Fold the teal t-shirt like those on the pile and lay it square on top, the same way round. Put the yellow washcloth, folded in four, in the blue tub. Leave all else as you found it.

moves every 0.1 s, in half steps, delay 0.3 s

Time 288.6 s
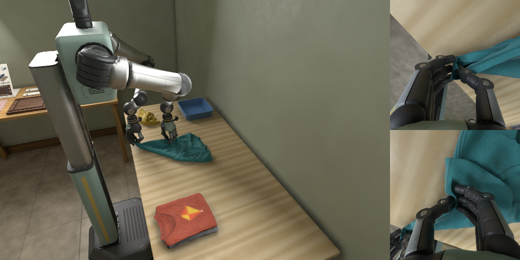C535 R458713530500600500586500450006t500488644i523511646m500512647r477511646e482597475 L408713525500600500594500466006t500512644i523489646m500488647r477489646e423613593

R499484499500502500500t500499500i500502501m500502501r500502501 L497486500t500501500i500498500m500498500r500498500
R499484499t500496500i500505500m500505500r500505500 L497484500t500504500i500495500m500495500r500495500
R497484500t500498500i500502500m500501500r500502500 L496480498t500502500i500498500m500498500r500498500
R497484500500502500500t500495500i500504500m500504500r500505500 L496476498t500505500i500495500m500495500r500495500
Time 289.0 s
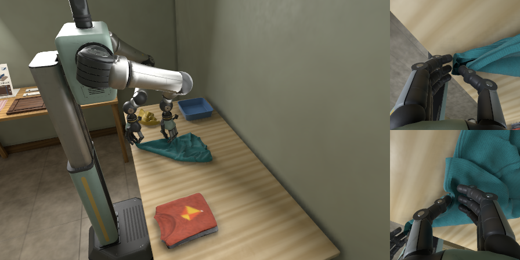C535 R458710530500600501586500449013t500483645i523515646m500515646r477514646e483595474 L408711525500600500594500466015t500517645i523485646m500485646r477485646e423612594

R496486498t500493500i500507500m500507500r500507500 L496476498t500508500i500493500m500493500r500493500
R496492498t500490500i500510500m500510500r500510500 L497484500t500510500i500490500m500490500r500490500
Rt500490500i500510500m500510500r500510500 Lt500509500i500492500m500492500r500491500
R499498499
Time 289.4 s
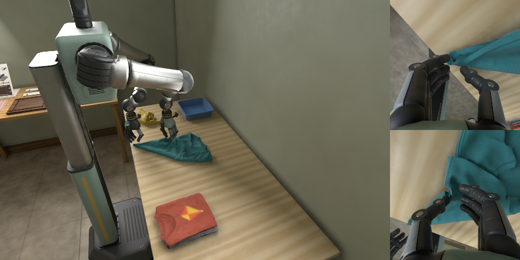C535 R458707530500600501585500448020t500480645i523518647m500518646r477518647e484593474 L407707525500600500594500466022t500521645i523481646m500481646r477481646e424611594

hold
Ri500501500r500501500 Li500499500m500499500r500499500
hold
R499498496 L499500496
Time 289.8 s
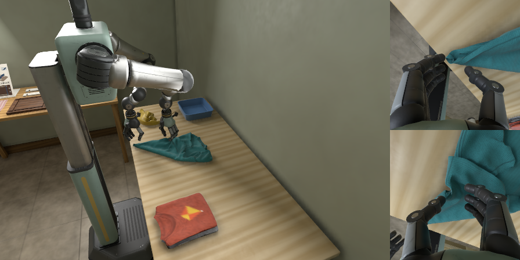C535 R457706531500600500585500447041t500470645i523529647m500529647r477529647e484593474 L407706525500600500594500466041t500530645i523472646m500472646r477471646e424610594

hold
R500498497 L499498496
hold
hold
hold
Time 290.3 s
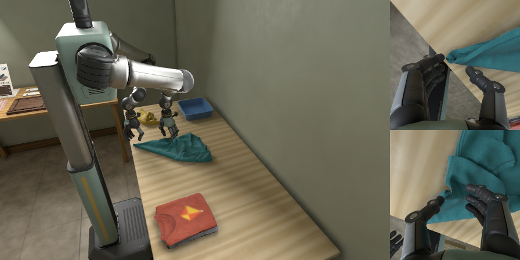C535 R457706530500600500585500448042t500469645i523529647m500529647r477529647e484593474 L407706525500600500594500466041t500531645i523471646m500471646r477471646e424611594

R503492492500508500500 L504490504500496500500
R506482486500516500500 L508478512500492500500t500501500i500499500m500499500
R512474481500524500500 L513468520500490500500
R515468475500530500500 L517460528500486500500i500498500r500499500
R518466475500532500500 L523460528500484500500i500499500m500499500
